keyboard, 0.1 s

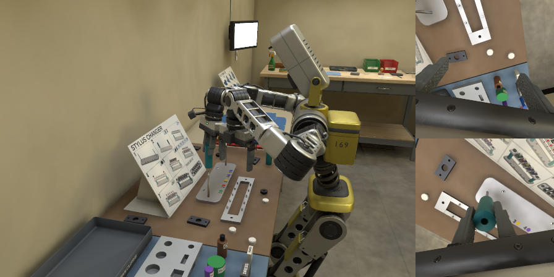R 2 493 1192, -15 98 -9, -49 0 87, 29. L 92 465 1029, 0 100 0, 68 0 -73, 110. Base. Camera 707, 0 35 94, 100 0 0

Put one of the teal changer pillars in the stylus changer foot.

R> f6 x29
